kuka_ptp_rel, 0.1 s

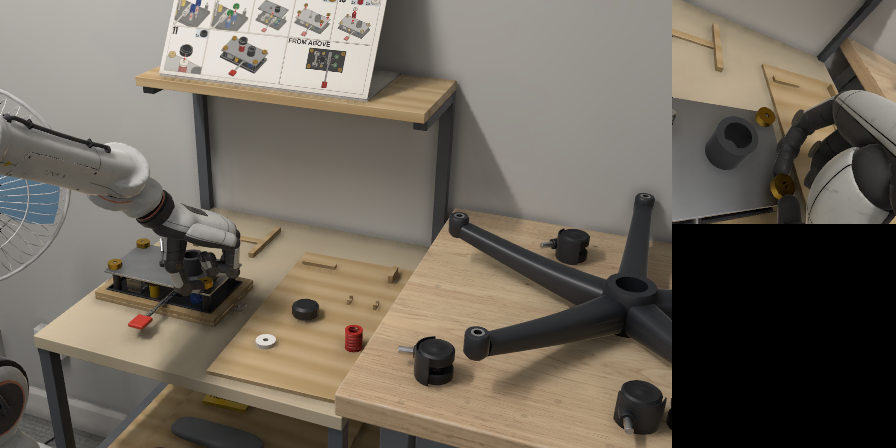R joints 0 -14 134 -49 36 51, 521 -53 59, 3 -2 -100, 86 -51 4, 4, tips 15 48 154, 34 84 157, 9 63 98, -14 58 89, -31 57 79. Torso joints 342. Base. Camera -494 -786 785, 81 39 -44, 43 -90 1

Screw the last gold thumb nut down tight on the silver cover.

GRIP(0.0)
SET_thumb({thumb_x 2.6, thumb_y -0.3, thumb_z -0.1})
SET_index({index_x -1.1, index_y 0.1, index_z -0.8})
